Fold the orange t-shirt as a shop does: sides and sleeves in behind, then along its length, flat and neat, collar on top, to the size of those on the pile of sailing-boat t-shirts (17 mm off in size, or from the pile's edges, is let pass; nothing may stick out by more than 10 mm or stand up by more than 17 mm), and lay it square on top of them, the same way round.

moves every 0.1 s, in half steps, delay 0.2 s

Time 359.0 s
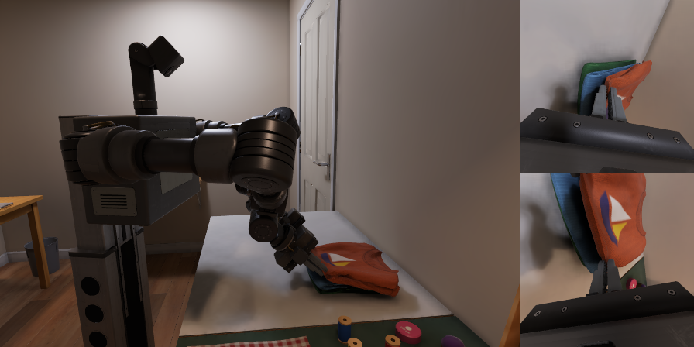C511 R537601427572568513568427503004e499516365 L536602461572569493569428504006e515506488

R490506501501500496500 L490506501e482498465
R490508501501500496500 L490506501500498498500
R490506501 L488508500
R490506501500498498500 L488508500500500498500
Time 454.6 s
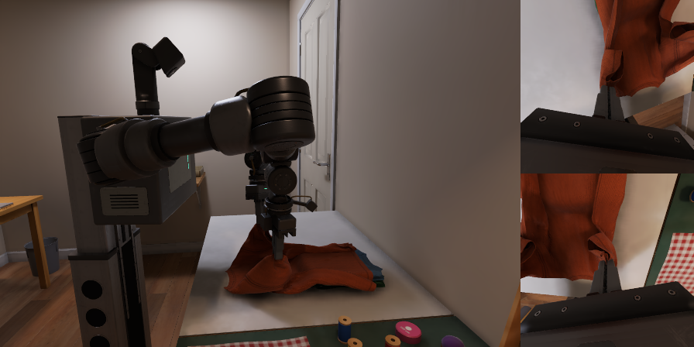C511 R506590426496599510537511408003e504499360 L496587481502598480457483411002e512492547

R486492468508482501500
R488494466510484501500
R490496470508486499500e472500454
R491498475506488499500
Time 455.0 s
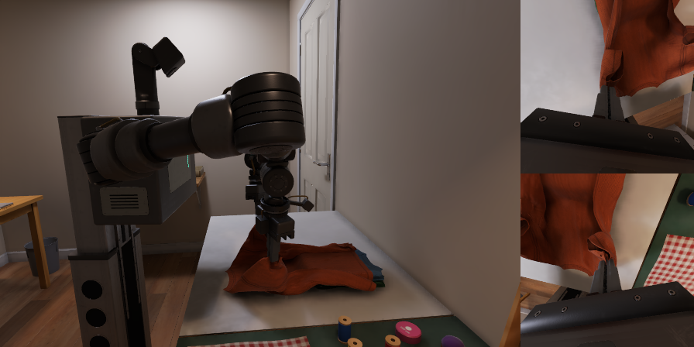C511 R503588419494599515548516414003e498500349 L496587481502598480457483411002e512492547

R494498481504492501500
R496500487504494501500
R497500494
R498500498500498500500
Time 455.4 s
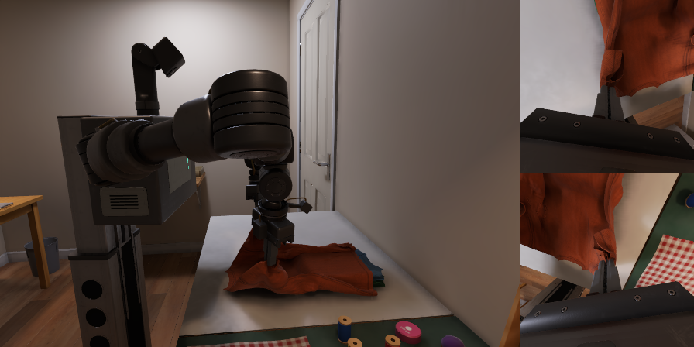C511 R501587414493598519554520418003e494500343 L496587481502598480457483411002e512492547

hold
hold
R500500500
hold
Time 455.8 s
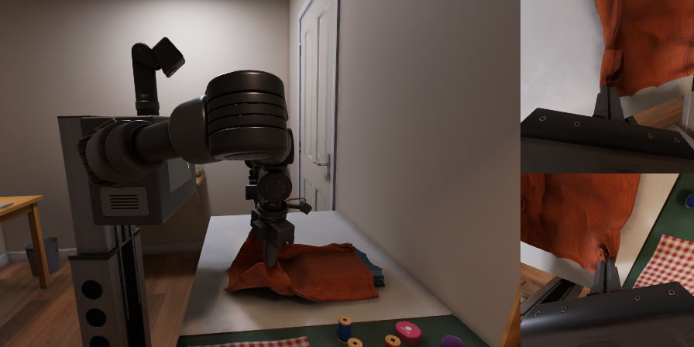C511 R501587413493598520556520419003e494501343 L496587481502598480457483411002e512492547

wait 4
R499496508
R498492516500498500500
R497488526500496500500 L500500502498500500500
R498488532500494498500 L499500504
